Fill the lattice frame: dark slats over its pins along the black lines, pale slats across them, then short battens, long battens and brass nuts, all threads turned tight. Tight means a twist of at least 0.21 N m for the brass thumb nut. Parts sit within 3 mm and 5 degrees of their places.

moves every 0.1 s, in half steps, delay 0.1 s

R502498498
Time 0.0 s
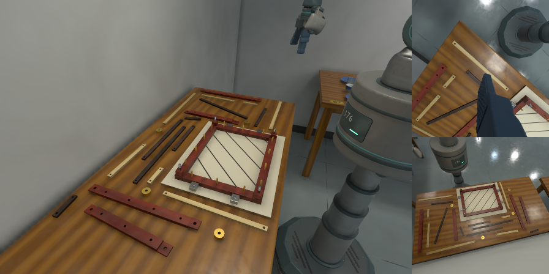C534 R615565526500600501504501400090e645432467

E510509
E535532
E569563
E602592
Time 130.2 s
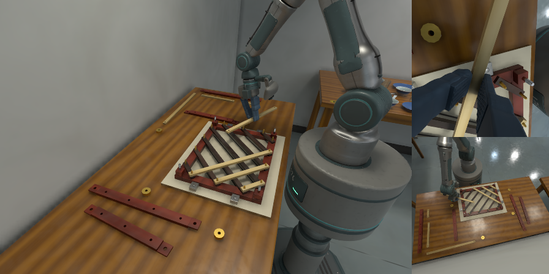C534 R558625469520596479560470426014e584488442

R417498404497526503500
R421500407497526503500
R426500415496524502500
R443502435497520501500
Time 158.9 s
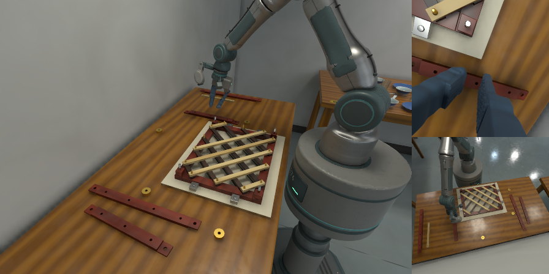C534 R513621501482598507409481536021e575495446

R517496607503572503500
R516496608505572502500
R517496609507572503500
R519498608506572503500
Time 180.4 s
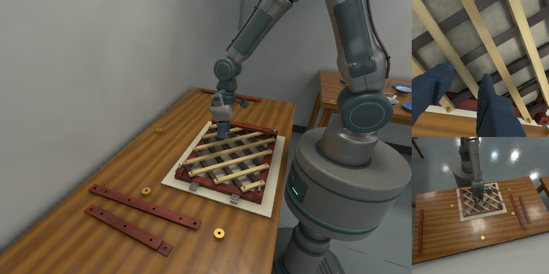C534 R515621426496599490461489408038e576484416

R417500395498502501500
R417500395498502501500
R418500395498504501500
R418498395
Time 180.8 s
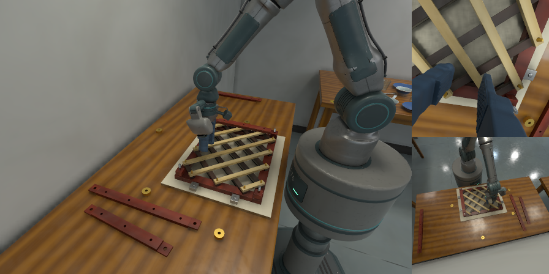C534 R498621405496599490460489409038e566489407

R417498396
R415500394499502503500
R415500394
R417500396
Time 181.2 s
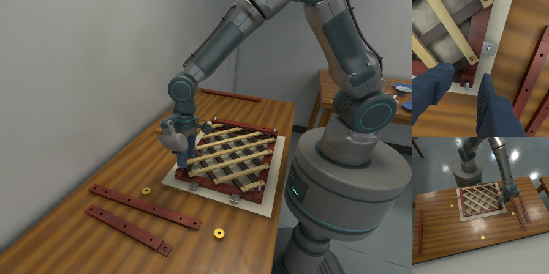C534 R481621384495599490458489410038e557496397

R417500396498502501500
R417500396
R416504397498502501500
R419516398499502503500
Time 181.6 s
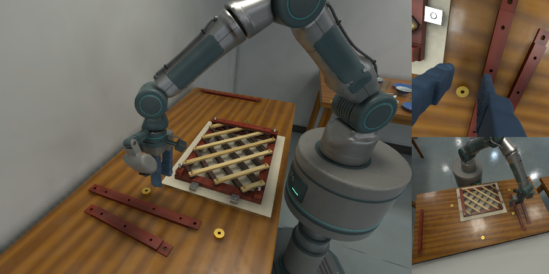C534 R464621363496599490457489410038e546508386

R419532400
R426550408497502503500
R437560423
R460550450498502501500
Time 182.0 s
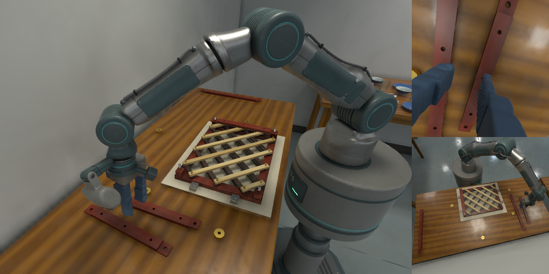C534 R449630344495599490456489411038e536527376

R478530475
R492510493
hold
hold
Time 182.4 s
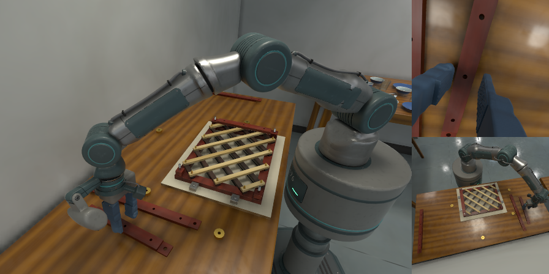C534 R446635340495599490456489411038e533534374

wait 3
R502496505
R502496508
hold
hold
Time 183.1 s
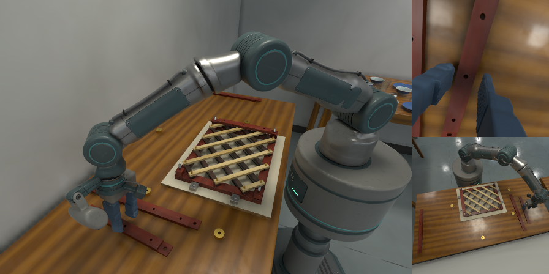C534 R446635341495599490456488411038e533533374

hold
R501502502
R501508502499500503500
R500520504
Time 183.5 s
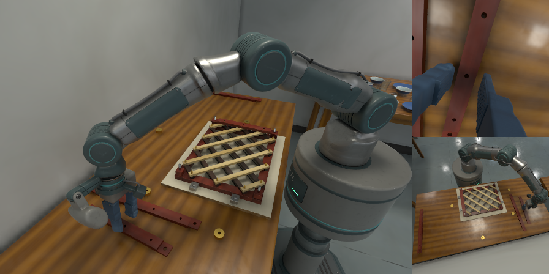C534 R446636341494599489456488411038e533534374

R502524504
R502526504
R501520502
R503514501
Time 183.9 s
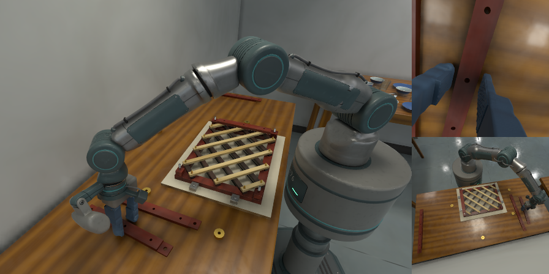C534 R445641342494599489456488411038e532536374

R503508501
hold
hold
R503498501500500500482
hold
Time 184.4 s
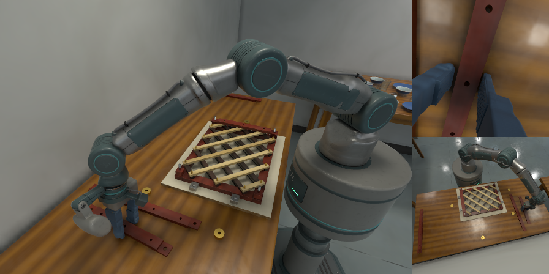C534 R445642342494599489456488411037e531537374

hold
hold
hold
hold
R503490503
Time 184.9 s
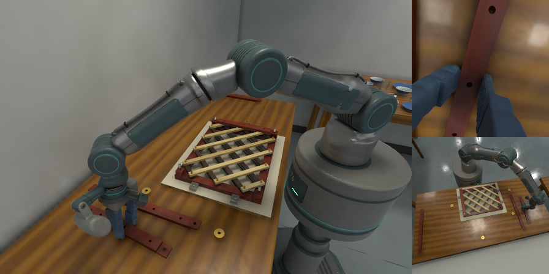C534 R446642341494599489456488411029e531537374

R507480506
R522456514
R542436525
R571420540498498501500
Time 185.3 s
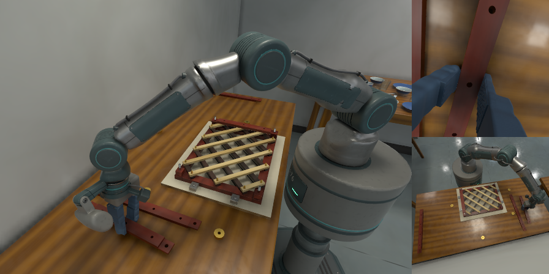C534 R449635344493599489456487411029e535528376

R597420555500496500500
R612430564499496498500
R616446565499496498500
R617468565501494497500
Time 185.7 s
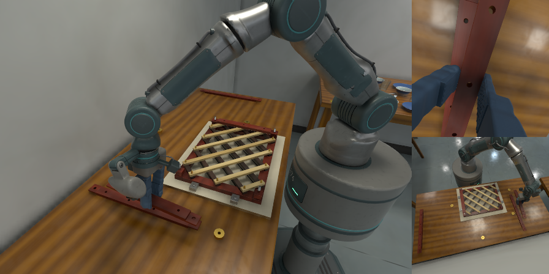C534 R467623353493599488458486410029e546510381

R618486565501494497500
R618496567501496497500
R617498568499496498500
R615498565499496498500
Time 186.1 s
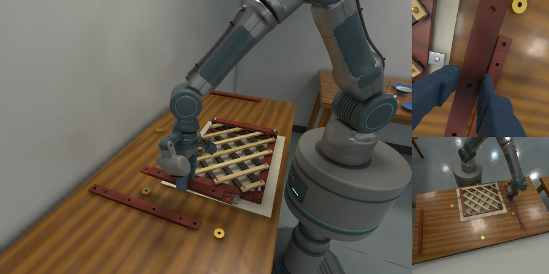C534 R493621368493599487462486409029e564491390

R609498562501496497500
R588500549501496497500
R562502535
R532502518
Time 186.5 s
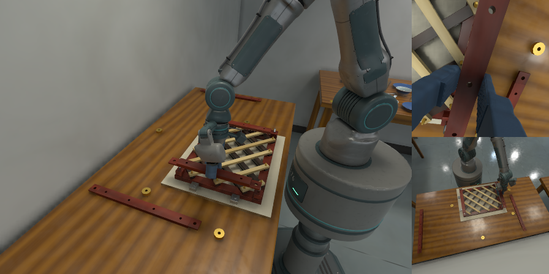C534 R510621377494599487464486408029e573485394

R513500508
hold
hold
hold
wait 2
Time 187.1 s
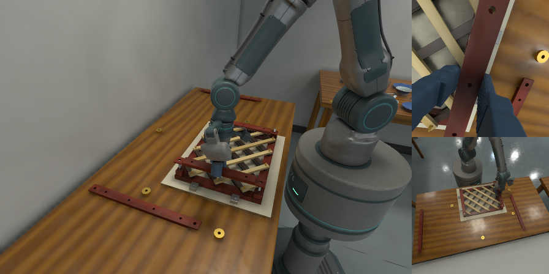C534 R512622378495599487464486408029e575484395

R502498499
hold
R502498499
R502498499
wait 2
R501504502500498500500
R501510502
R501510502
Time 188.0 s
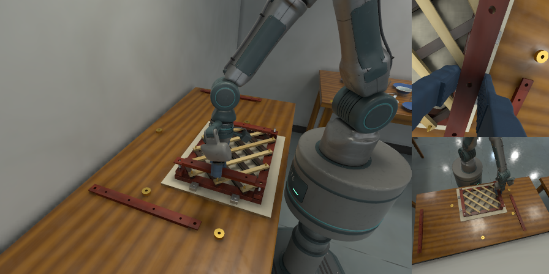C534 R512622378495599487464486408029e574485395

R501506502
R503504501
R503506501
R503508501
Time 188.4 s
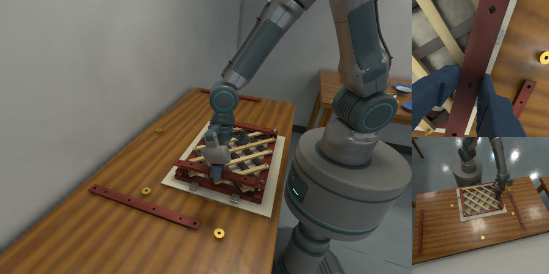C534 R512624378495599487464486408029e572486395

R503510501
R503512501501500502500
R502514499
R502512499
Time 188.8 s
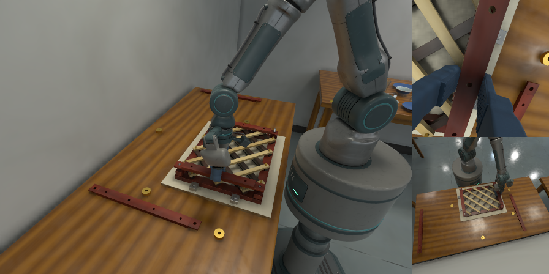C534 R512627379495599487464486408029e571487395

R503508501
hold
hold
hold
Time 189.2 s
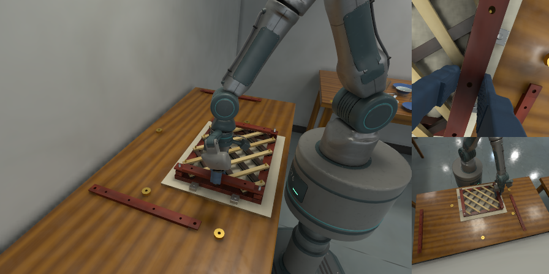C534 R512629379494599488465486407029e569487395

R500500500
R499504498
R499506498
R502506499
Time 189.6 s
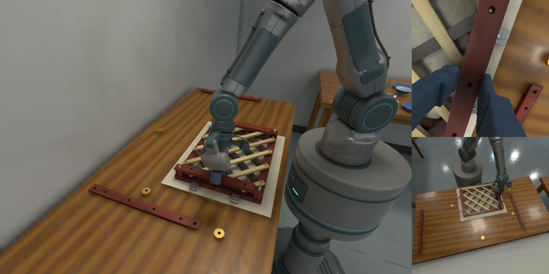C534 R512630378494599488464487408029e568488394

R502504499
R502502499
hold
hold
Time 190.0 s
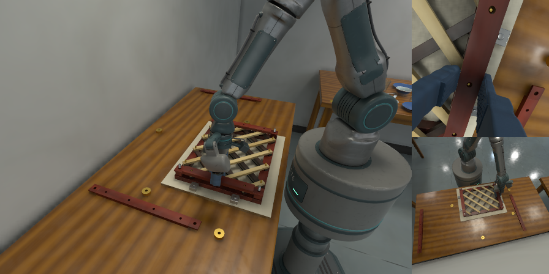C534 R512631378495599487464486408029e568488394

R500498500500500500510
R500498500500500500508
hold
hold
hold
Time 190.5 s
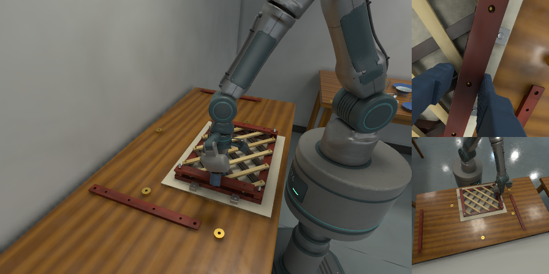C534 R512631378495599488464487408038e568489394

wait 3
R503494501
R503486501
R502474499
R500464500
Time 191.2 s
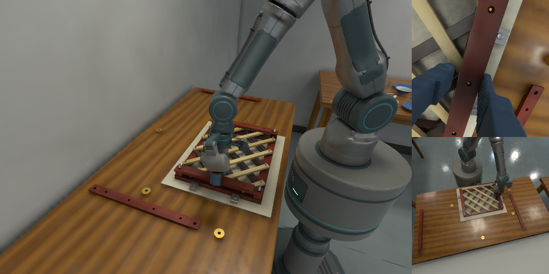C534 R512629378495599488464486408038e569487394

R493468498
R481480494
R456492483
R430498474
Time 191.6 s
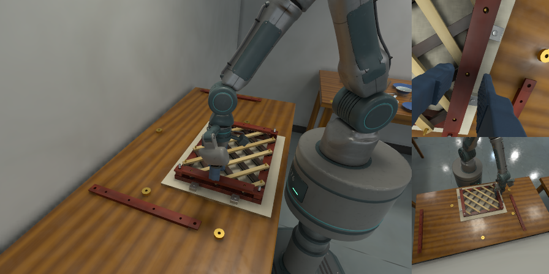C534 R510624378495599488464486408038e571486395

R403498466
R391498461
R386498459
R386500459501500502500
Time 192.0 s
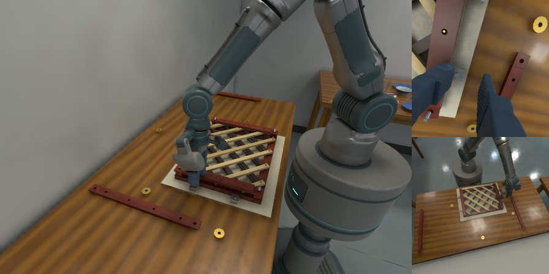C534 R489624370495599488464487408038e558496390

R387508461
R389518462500500500500
R401536465500500500500
R417546470
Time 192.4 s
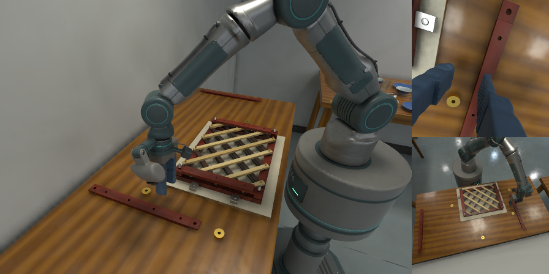C534 R469626363496599489464488407038e547507387

R449540482
R474522492
R491506499
R498500501
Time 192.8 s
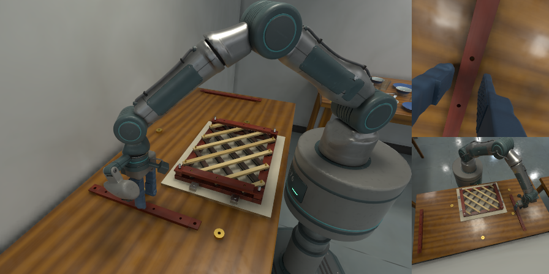C534 R457634359496599489464488407038e538520384

hold
hold
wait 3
R503496503
hold
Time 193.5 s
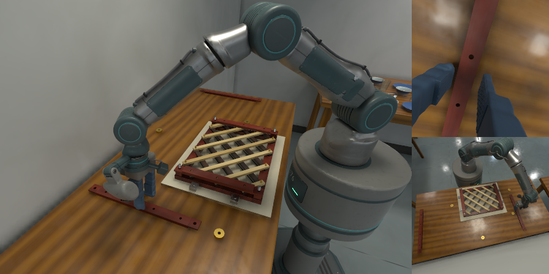C534 R456634359496599489464488407038e538520384

hold
hold
R501504502
R501514502
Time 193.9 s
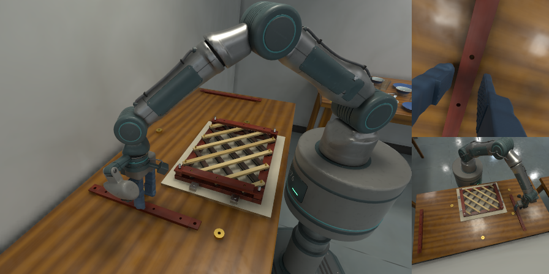C534 R457634359496599489464488407038e538520384

R501524502
R501528502501500502500
R503526501
R503520501
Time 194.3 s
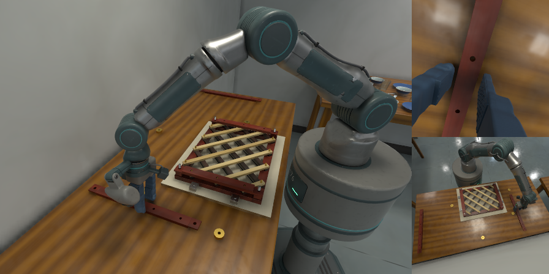C534 R456640359495599489464488407038e536523383

R503512501
R501508502
hold
hold
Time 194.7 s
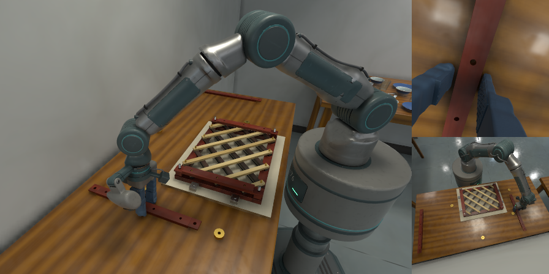C534 R456642359495599489464488407038e536524383

hold
R503498501500500500482
hold
hold
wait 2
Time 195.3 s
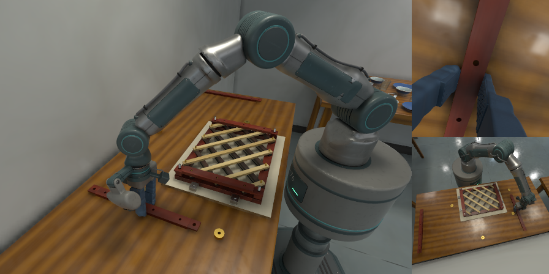C534 R456642359495599489464488407029e536524383

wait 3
R503492501
R503482503500502500500
R506462511500506500500
R511442524500514500500
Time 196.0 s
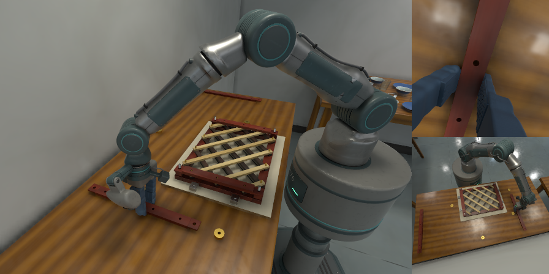C534 R457640360495599489463488408029e537522383

R522426549500528500500
R536424574500542500500
R547428595500556500500
R552440606500564500500
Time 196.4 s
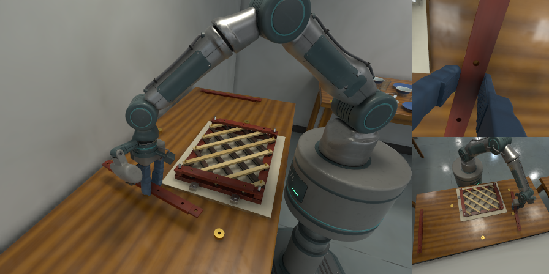C534 R463626373492599490439487421029e546508391

R556460612500566500500
R557480613501566499500
R556492612501566498500
R554496612501566498500
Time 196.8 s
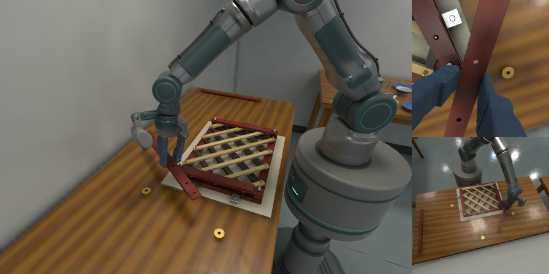C534 R474621395488599494411487457029e555497401

R554496612501566498500
R555496613503566499500
R555498613502566501500
R554498610502564500500
